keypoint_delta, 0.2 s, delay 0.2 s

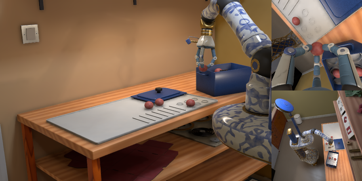R 330 333 1774, -12 98 -18, 46 22 86, 31, tips 0 -23 146, 21 13 145, -19 11 145. Base. Camera 505, -1 25 97, 100 4 0

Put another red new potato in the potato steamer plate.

R500500500506503512493496487t500520491i478484486m521486487 B500471500
